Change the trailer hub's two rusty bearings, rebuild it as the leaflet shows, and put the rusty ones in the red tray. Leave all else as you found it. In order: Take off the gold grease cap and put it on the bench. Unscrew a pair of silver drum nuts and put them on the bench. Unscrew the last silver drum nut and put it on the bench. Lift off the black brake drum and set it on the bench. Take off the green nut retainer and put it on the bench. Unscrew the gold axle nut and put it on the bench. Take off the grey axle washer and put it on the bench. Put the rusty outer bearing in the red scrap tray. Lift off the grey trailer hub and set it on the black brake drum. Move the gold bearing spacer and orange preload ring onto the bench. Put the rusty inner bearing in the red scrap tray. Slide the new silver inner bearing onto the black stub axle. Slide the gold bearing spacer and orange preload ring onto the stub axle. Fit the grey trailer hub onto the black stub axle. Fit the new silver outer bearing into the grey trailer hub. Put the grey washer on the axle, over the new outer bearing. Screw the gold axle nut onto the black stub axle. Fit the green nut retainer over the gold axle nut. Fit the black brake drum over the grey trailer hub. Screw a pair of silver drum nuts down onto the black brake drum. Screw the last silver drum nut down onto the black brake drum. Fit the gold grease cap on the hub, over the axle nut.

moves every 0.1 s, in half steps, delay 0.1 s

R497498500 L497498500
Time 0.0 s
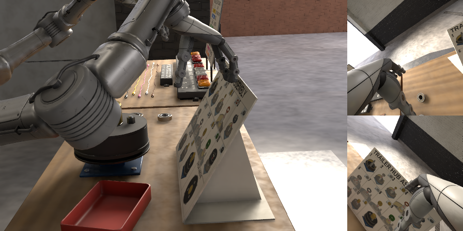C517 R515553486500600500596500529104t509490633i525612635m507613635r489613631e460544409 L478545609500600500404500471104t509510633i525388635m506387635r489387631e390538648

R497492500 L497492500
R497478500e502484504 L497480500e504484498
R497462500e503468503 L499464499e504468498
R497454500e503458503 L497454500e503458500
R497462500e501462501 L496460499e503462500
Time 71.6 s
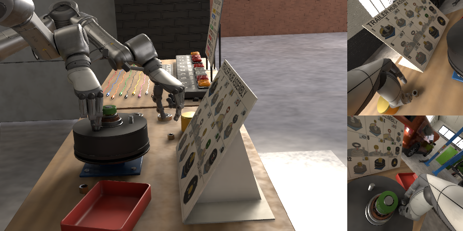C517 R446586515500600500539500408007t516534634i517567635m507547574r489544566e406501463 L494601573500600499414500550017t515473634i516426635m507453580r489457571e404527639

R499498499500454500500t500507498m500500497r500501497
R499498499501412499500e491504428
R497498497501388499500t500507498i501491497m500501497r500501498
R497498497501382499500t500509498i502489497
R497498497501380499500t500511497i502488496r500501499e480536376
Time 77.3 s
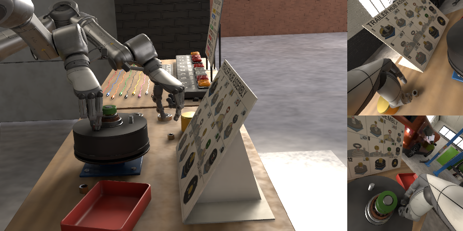C517 R446586515500600500541500409009t515532634i517568636m507547580r489544571e406502462 L493601572500600499414500550017t515473634i516426635m507453580r489457571e404527639

R497498497500388500500t501511498i502489497r500500497
R496498496501382499500t501511497i502488497m500500497r500500497
R497498497501382499500t501513496i502486496m500500497r500500497e478536377
R497498497503382500500t501515495i502484494m500500497r500500497
R497498497503380500500t501516495m500500497r500500497e467544386
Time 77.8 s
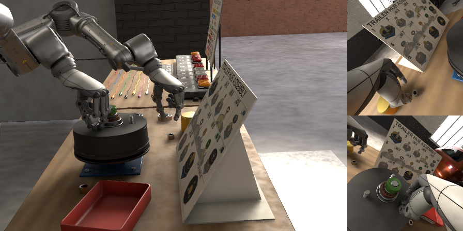C517 R446586515500600499597500477005t516535634i517566635m507548575r489544567e403505439 L493601573500600499414500550017t515473634i516426635m507453580r489457571e404527639

R497498497503388500500t500511497i502488496
R497496497503426500500t500504499i501496499m500500501r500500501
R497498497503470500500t500499500i500500501
R499498499503492500500i500501500
R499498499503506500500t500499500
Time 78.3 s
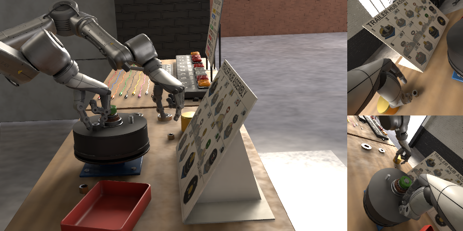C517 R446586515500600499587500549006t516535634i517568635m507548574r489544565e396512420 L493601573500600499414500550017t515473634i516426635m507453580r489457571e404527639

R499498499501546501500t500499500i500500499
R497500500501590501500t500497500i500502500e529476569
R497498503500614500500i500503500
R497498503499618499500e534458618
R499498501497620500500t500498500m500500502r500500502
